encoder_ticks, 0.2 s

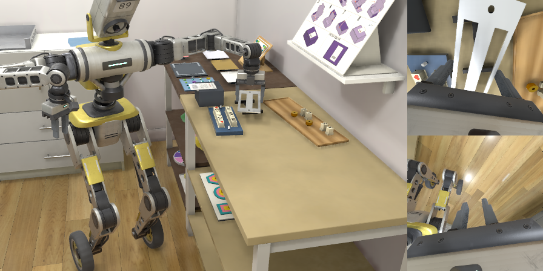R joints 114 77 -101 136 -74 101 -148, 270 -282 103, -12 -6 -99, 47 -88 0, 30. L joints 96 108 -91 111 -90 95 -36, 263 519 58, 0 0 -100, 62 78 0, 91. Torso joints 298. Base. Camera 1723 -636 792, -76 48 -44, 53 85 1
3341,2920,898,3597,1212,3194,362,30,3139,3281,1008,3309,1021,3125,1640,91,298,0,0,2048

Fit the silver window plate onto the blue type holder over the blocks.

3341,2920,898,3598,1211,3194,361,30,3134,3201,1028,3323,1037,3137,1775,80,298,0,0,2048
